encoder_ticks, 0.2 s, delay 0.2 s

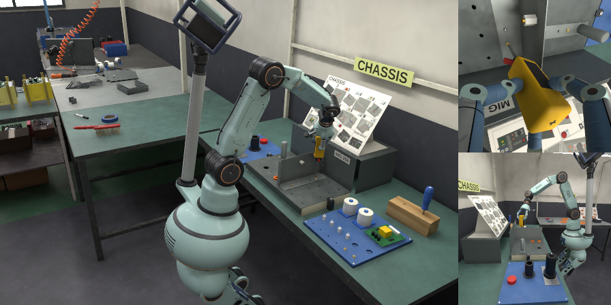R joints 1 12 105 35 45 -83, 501 93 225, 24 40 -88, 45 76 47, 40, tips 0 -25 145, 24 15 146, -26 15 145. Torso joints 251. Base. Camera -565 -1111 961, 40 80 -45, 90 -45 0
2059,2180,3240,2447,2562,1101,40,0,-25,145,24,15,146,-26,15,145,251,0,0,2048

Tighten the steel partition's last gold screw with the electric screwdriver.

2060,2189,3246,2455,2550,1089,25,1,0,132,-28,-5,101,24,-5,102,250,0,0,2048
